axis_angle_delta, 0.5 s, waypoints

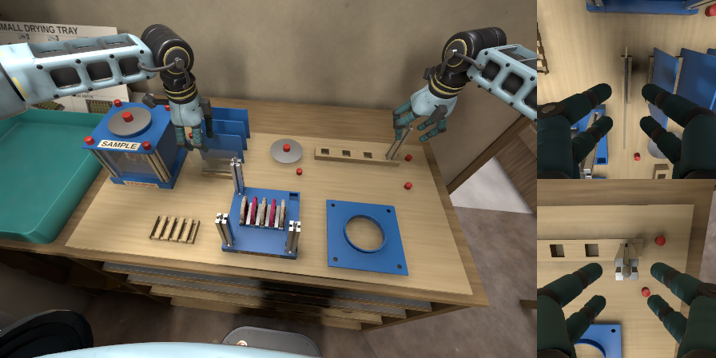R 638 -295 1019, 13 0 -99, 1 -100 0, 44, tips 19 -30 131, 19 30 131, -19 30 131, -19 -30 131. L 530 230 1028, 6 0 -100, 100 2 6, 27, tips 19 22 131, 19 -22 131, -19 -22 131, -19 22 131. Base. Head 7 54. Camera 128 9 1456, 58 7 -81, 13 -99 0

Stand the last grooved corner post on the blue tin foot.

right position: 0.0 0.0 -1.4; rotation: -0.56 -0.82 -0.14 0.4; gripper: 4.5; thumb: 0.0 -0.1 0.0; index: 0.0 0.1 0.0; middle: 0.0 0.0 0.0; ring: 0.0 0.0 0.0
left position: 0.0 0.1 -0.1; rotation: 0.20 0.68 -0.70 0.5; gripper: 2.7; thumb: 0.0 0.0 0.0; index: 0.0 0.0 0.0; middle: 0.0 0.0 0.0; ring: 0.0 0.0 0.0
base: 0.0 0.1 0.0
